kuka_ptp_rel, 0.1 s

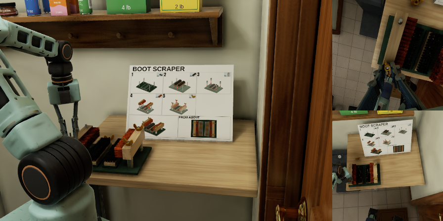R joints -95 41 -69 103 -138 -67 -39, 361 337 940, 0 0 -100, 77 -64 0, 17. Torso joints 294. Base. Camera -364 -527 1414, 78 52 -35, 54 -84 -5

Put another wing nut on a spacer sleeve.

GRIP(25.8)
